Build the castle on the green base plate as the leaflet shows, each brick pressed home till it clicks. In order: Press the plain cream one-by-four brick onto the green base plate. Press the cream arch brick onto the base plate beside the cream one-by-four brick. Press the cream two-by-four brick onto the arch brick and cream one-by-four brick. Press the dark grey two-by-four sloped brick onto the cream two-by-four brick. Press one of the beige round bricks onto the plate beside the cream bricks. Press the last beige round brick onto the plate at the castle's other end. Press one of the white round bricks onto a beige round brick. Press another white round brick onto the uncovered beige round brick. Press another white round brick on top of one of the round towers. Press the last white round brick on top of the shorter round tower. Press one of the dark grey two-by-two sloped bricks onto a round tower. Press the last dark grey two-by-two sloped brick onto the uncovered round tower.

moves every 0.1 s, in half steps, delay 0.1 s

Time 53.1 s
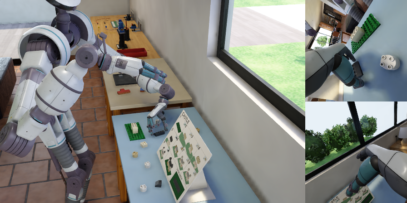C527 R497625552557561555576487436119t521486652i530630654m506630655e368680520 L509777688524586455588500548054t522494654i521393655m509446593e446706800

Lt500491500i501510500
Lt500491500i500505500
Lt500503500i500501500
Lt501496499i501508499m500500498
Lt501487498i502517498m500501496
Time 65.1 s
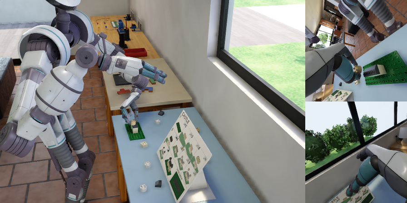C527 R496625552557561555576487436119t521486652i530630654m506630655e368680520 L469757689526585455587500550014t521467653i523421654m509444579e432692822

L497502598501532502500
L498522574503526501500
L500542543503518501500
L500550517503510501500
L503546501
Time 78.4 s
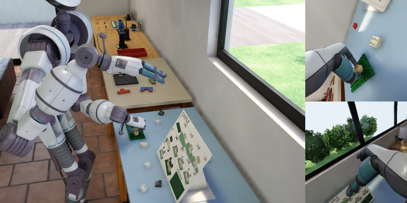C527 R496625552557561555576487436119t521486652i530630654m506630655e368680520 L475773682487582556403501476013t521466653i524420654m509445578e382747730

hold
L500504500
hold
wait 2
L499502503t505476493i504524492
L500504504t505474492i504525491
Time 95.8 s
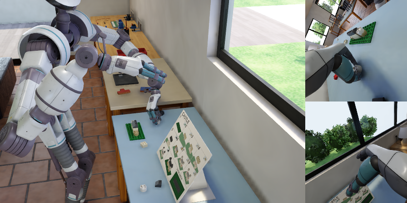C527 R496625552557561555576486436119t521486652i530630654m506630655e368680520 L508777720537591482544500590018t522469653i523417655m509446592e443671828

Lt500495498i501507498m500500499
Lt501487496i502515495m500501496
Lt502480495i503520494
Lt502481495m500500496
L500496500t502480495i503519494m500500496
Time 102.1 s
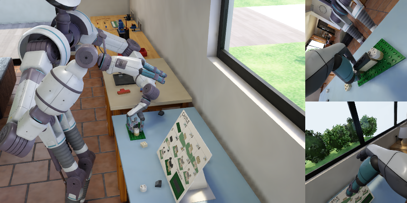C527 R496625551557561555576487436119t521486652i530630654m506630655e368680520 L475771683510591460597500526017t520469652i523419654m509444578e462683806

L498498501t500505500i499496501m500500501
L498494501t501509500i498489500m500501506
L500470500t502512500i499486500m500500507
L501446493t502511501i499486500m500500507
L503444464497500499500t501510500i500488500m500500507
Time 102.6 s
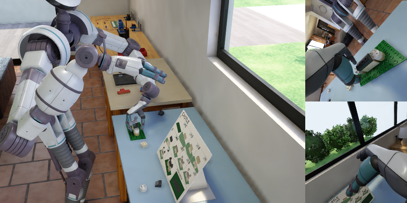C527 R497625552557561555576486436119t521486652i530630654m506630655e368680520 L475767683511591460597500526033t521479653i522407654m509445584e462682807

L505460433496500500500t500506500m499501506e534502460
L507482411496500500500i500495500m499501505
L511500400496500500500
L510508397496500500500
L510508397495500498500e535530417
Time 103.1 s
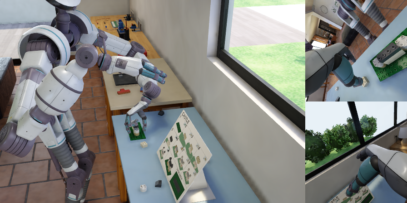C527 R497625551557561555576487436119t521486652i530630654m506630655e368680520 L477760662511590457597501526045t521487653i522397654m508446592e470684796

L510508397494500496500e533524417
L510508397494500496500e528526415
L508508397493500499500e521526414
L508508397493500499500e518524413
L510508397495500498500e516522412
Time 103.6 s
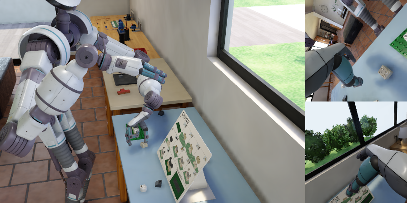C527 R496625552557561555576486436119t521486652i530630654m506630655e368679520 L479762634512587453597500525046t521487653i522397654m508446592e479691772

L508510397495500498500e513522410
L511508399495498498500e509518410
L511508399495498498500e506514409
L510508397494500496500e504512408
L508510397494500496500e499512408
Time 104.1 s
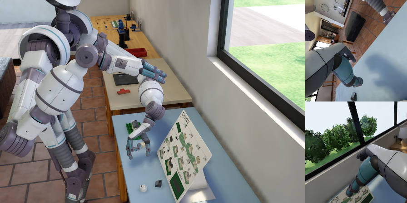C527 R496625552557561555576486436119t521486652i530630654m506630655e368679520 L482764605513585449597501526046t521487653i522397654m508446592e482696747

L510510397493500499500e495512407
L511508399493500499500e491508404
L509510399494500496500e487506404
L510508401494498496500e485502405
L508508419
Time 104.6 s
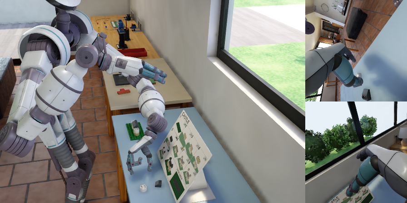C527 R497625552557561555576487436119t521486652i530630654m506630655e368679520 L485766577514582445597500525046t521487653i522397654m508446592e481699720

L506504441
L503502471497500499500
hold
hold
hold
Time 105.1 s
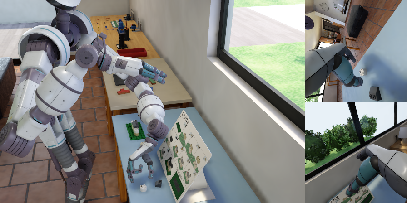C527 R496625551557561555576487436119t521486652i530630654m506630655e368680520 L486767566514581443597501525046t521487653i522397654m508446592e478699706

L505518491499498498500t500496500i500502500e504490488
L510534483t500493500i500506500e503486475
L514540481t500490500i500509500e494496468
L509542485t500489500i500510500
L504530490t500490500i500511500
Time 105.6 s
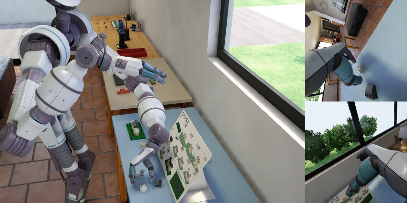C527 R497625551557561555576487436119t521486652i530630654m506630655e368680520 L488774563515581443597500526034t521479653i522404654m508446592e477697702

L502516495t500491500i501511500
Lt500492500i501511500
Lt500492500i501511500
Lt500491500i500506500
Lt500502500i500501500
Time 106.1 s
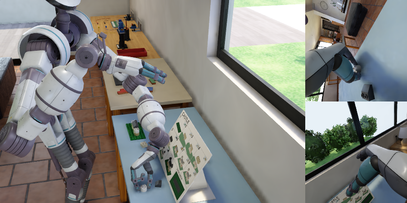C527 R496625552557561555576487436119t521486652i530630654m506630655e368680520 L488777562515581443597500526015t521467653i523418655m508446592e475699699

Lt501495499i501508498m500500499
Lt502487496i503516495m501500496
Lt502480495i503520494
Lt502481494i503518494m500500496
L501496502t502479494i503520494m500500496
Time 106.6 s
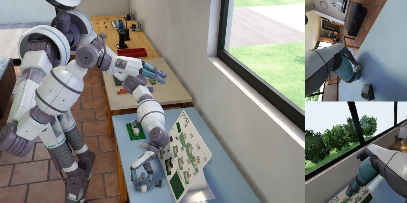C527 R496625552557561555576487436119t521486652i530630654m506630655e368680520 L488777562516581443597500526013t521467653i523421654m509446589e475699699

L500472511m500500496
L497450525m500500496
L494454559e535484576
L489472591t503480495m500500496e531492602
L490484608500502500500e523498614
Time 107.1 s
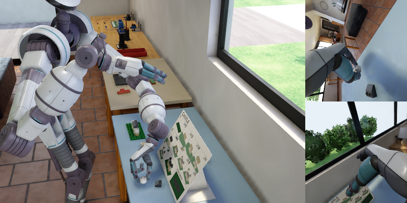C527 R496625551557561555576487436119t521486652i530630654m506630655e368680520 L487769571516581443596499527013t521466653i523420655m509446583e480696708

L488488609e513500611
L488492609501504502500m500499498e508500609
L487490607e502496607
L489490606e498492607
L490490608e493490604
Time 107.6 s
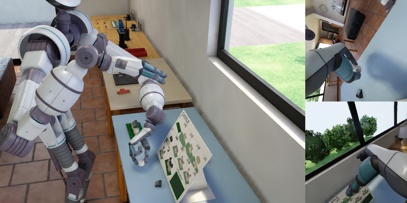C527 R496625551557561555576487436119t521486652i530630654m506630655e368680520 L484765600516581443597499525013t521466653i523420655m509445579e484695739

L488492609501502502500e488490604
L488492609e483488602
L488490609501504502500e480484601
L490490608e475480599
L490492608e473480597
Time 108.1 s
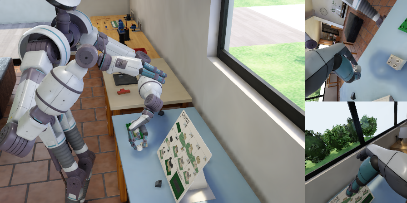C527 R496625552557561555576487436119t521486652i530630654m506630655e368680520 L481762629515581443597499523013t521466653i523420655m509445579e480692767

L490490608501502502500e467476595
L488492609e465474594
L490488608e461470591
L487492607501502502500e456470589
L488490604e454468583
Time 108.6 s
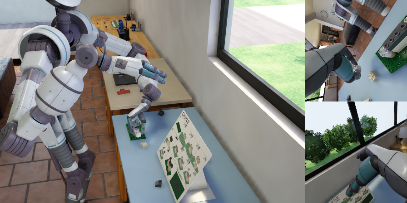C527 R497625552557561555576487436119t521486652i530630654m506630655e368680520 L478759658514581443597499523013t521466653i523420655m509445579e471685794

L490496599e455470575
L490508588501502502500e458476562
L494518561
L496524534
L498520516t504480495
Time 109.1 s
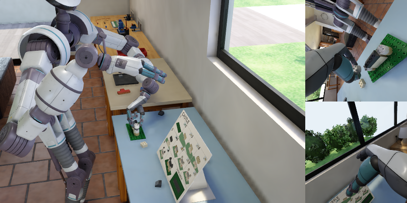C527 R496625552557561555576486436119t521486652i530630654m506630655e368680520 L475760680513581442598500522013t521466653i523420655m509445579e460678812

L500510506
L501502502
hold
hold
hold
L497508510500496500500
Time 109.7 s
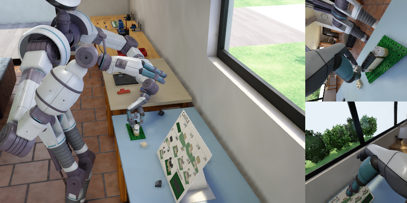C527 R496625552557561555576487436119t521486652i530630654m506630655e368680520 L475762682513581443598500521013t522466653i523420655m509445579e458678813

L496514517500494500500
L496512512
L499506503499498498500
L500506500
L500506500
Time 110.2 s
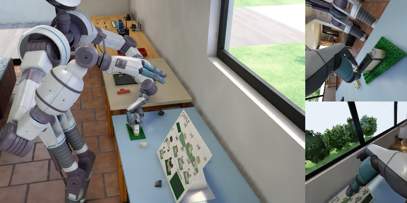C527 R496625552557561555576486436119t521486652i530630654m506630655e368680520 L475764684515581443597500524013t522466653i523420655m509445579e456678815

L500504500
L500504500
hold
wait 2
L499504498t504474492i504525491
Lt504473492i504526491
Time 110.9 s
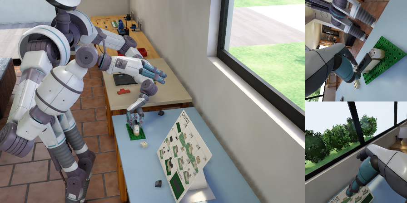C527 R496625552557561555576487436119t521486652i530630654m506630655e368680520 L475765684515581443597499524013t521466653i523420655m509445579e456679815

L498508496
L498514496t504473491
L499518498
L501520497
L500520496
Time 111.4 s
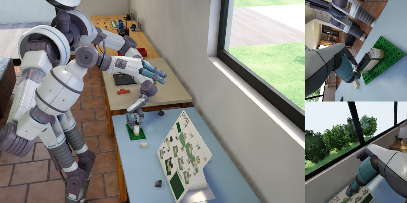C527 R496625552557561555576487436119t521486652i530630654m506630655e368680520 L475766684515581443597499525013t521466653i523421654m509445579e456679815

L500522496t504474492i505527490
hold
hold
L500516496
L500512496
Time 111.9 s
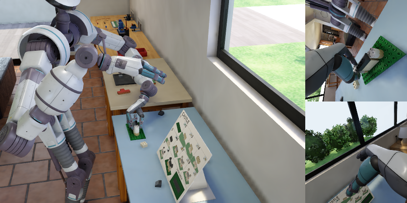C527 R496625552557561555576487436119t521486652i530630654m506630655e368680520 L475767684515580443597500525013t520466652i524421654m509445579e455680815

L500512496
hold
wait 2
L502510499t503480495i503520494
L504508500t501493499i501507499
L504506500500500500500t500501500i500500499
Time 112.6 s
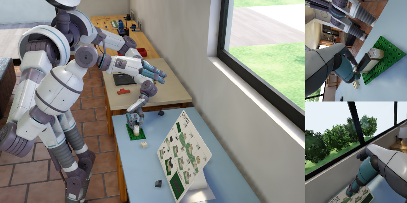C527 R496625552557561555576487436119t521486652i530630654m506630655e368680520 L475766684515581443597500525013t520466652i524421654m509445579e455680815

Li500500499
L502504499t500501500
Lt500501500i500501500
L500498500t500503500i500498500
L500492500t501507500i499493500m500501504
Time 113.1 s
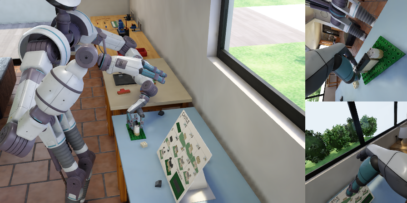C527 R496625552557561555576486436119t521486652i530630654m506630655e368680520 L475767684515581443597500525016t520468653i523418654m509445579e455680815

L500470500t501510500i498487500m500501508e507480506
L506448498t501507500i498490500m500502509
L533444495501494502500i499495500m500500508
L562458492501490502500m500499506
L584480490500486500500
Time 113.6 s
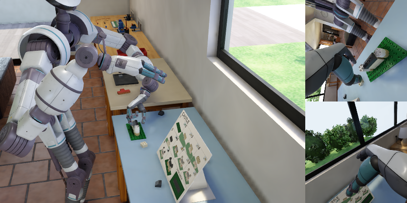C527 R496625552557561555576486436119t521486652i530630654m506630655e368680520 L478757684516581443596500527031t521477653i521406654m509447589e457675816

L598498486500484500500e526502474
L600508485500484500500e530506468
L602508486500482500500e528508467
L600510485500482500500m500500501e525510466
L601508487499482498500e526508463
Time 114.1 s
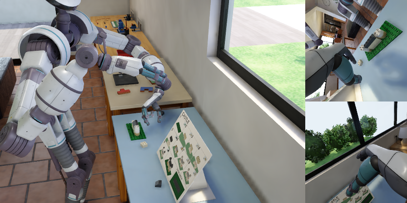C527 R497625552557561555576487436119t521486652i530630654m506630655e368680520 L504756680523581446592500540032t521478653i521406654m509445592e464676809

L599510488499482498500e528510463
L601510487499482498500e529510460
L600508485499482498500e529510456
L601506483501482497500e530508451
L596510476502482499500e531510444
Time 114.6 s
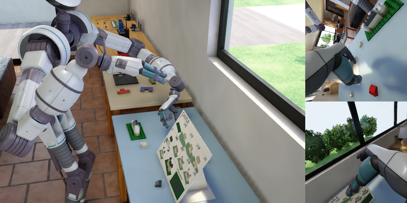C527 R497625552557561555576486436119t521486652i530630654m506630655e368680520 L532758677531581450584501554032t521478653i521406654m509445593e472679798

L593512464500480500500e533510439
L588510451499478498500e533510433
L582512441501478497500e533510428
L570512428501480497500e533510422
L558516418501480497500e530510419
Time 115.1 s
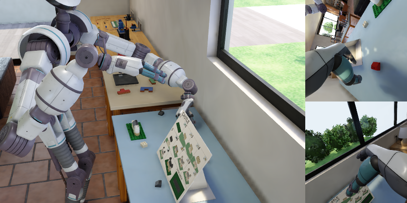C527 R497625552557561555576487436119t521486652i530630654m506630655e368679520 L555760668538581456574501567032t521478653i521406654m509445593e481681779

L547512408501480497500e527506418
L536512403501480497500e523506417
L526516399501480497500e518506417
L521512397499482498500e517504415
L519512397499482498500e514502412
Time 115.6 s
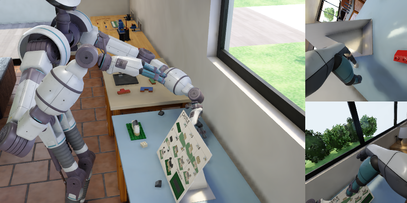C527 R497625552557561555576487436119t521486652i530630654m506630655e368680520 L569764645546581464561500579032t521478653i521406654m509445593e488684756

L518514402499482498500e509502410
L514510417501486497500e505500422
L507508439501490497500e503500443
L502506469
hold
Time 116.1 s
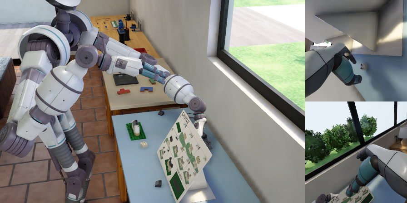C527 R497625551557561555576487436119t521486652i530630654m506630655e368680520 L574767619551581472549500587032t521478653i521406654m509445593e491684734

hold
L498502501
hold
hold
hold
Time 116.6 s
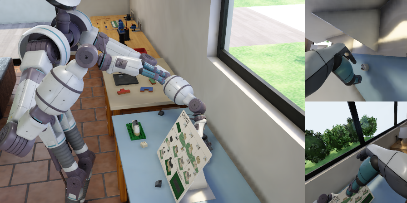C527 R497625552557561555576487436119t521486652i530630654m506630655e368680520 L574767618552581472548500588032t521478653i521406654m509445593e491684734

L499502498
hold
hold
hold
L493516499
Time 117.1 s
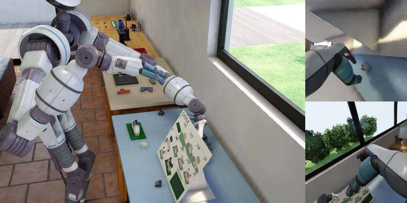C527 R496625552557561555576487436119t521486652i530630654m506630655e368680520 L574767618552581472548500588032t521478653i521406654m509445593e491684733

L488534496499500503500
L490544496
L500538496500502500500
L502522495
hold
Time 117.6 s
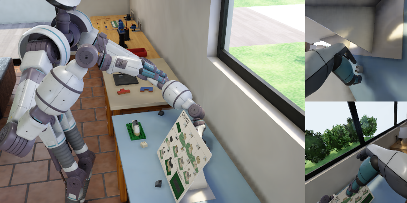C527 R497625552557561555576487436119t521486652i530630654m506630655e368680520 L573776617551581471549501587032t521478653i521406654m509445593e488689729

hold
hold
hold
hold
L501500502
hold
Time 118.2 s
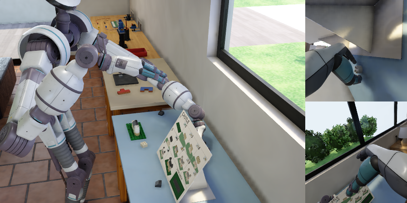C527 R497625552557561555576487436119t521486652i530630654m506630655e368680520 L573776617551581471549500587032t521478653i521406654m509445593e488689728

L503498501
hold
L500500500
hold
L500504500t501497501i500503501
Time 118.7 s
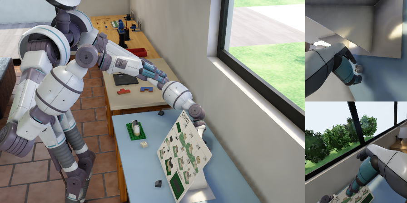C527 R496625552557561555576487436119t521486652i530630654m506630655e368680520 L573776617551581471549500587032t521478653i521406654m509445593e488689728

L504510498t501494501i501506501
L503512497t501491500i501509500
Lt500489500i501510500
Lt500489500i501511500
Lt500490500i501506500
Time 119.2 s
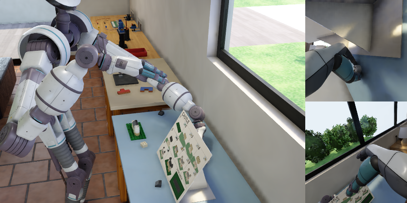C527 R497625551557561555576487436119t521486652i530630654m506630655e368680520 L573778617551581471549501587016t521467653i523416655m509445593e487690726

Lt500499499i501505499
Lt501491497i502512496m500500497
Lt502484495i503520494m500501496
L500486504t502480494i503520494
L499458509t502478494i503520494m500500496e518474538
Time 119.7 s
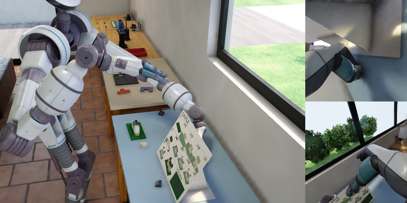C527 R497625551557561555576487436119t521486652i530630654m506630655e368680520 L573777617551581471549500587013t521466653i523420655m509446590e487690726

L496438528m500500496e523462566
L488436555m500500496e516464593
L482448578t503479494m500500496e506472605
L481462592498504501500e496480607
L481474596m500500496e488486604
